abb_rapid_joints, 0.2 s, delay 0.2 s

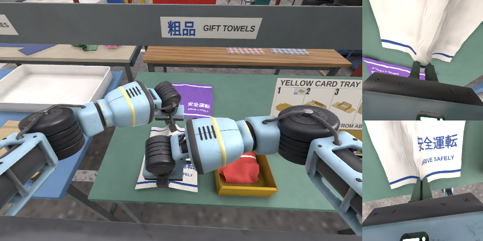R joints 92 2 -104 98 67 -79 100, 357 65 849, 10 1 -99, 2 -100 0, 3. L joints 87 12 -86 64 -120 74 57, 605 72 852, 24 1 -97, -3 100 1, 13. Torso joints 477. Base. Camera 143 4 1395, 66 3 -75, 5 -100 0
T_ROB_R: MoveAbsJ [92.3,2.4,-103.8,98.4,67.1,-79.0,99.5], vmax, fine, tool0;
T_ROB_R: g_MoveTo 2.9;
T_ROB_L: MoveAbsJ [87.0,12.1,-85.7,64.2,-119.6,74.1,56.6], vmax, fine, tool0;
T_ROB_L: g_MoveTo 12.7;
Set_torso [476.7];
Set_base [0.0,0.0,0.0];

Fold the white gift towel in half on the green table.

T_ROB_R: MoveAbsJ [95.7,1.4,-101.2,99.9,71.0,-81.7,100.5], vmax, fine, tool0;
T_ROB_R: g_MoveTo 5.5;
T_ROB_L: MoveAbsJ [89.7,14.9,-84.5,69.6,-118.2,77.8,57.8], vmax, fine, tool0;
T_ROB_L: g_MoveTo 6.7;
Set_base [-0.2,0.0,0.0];
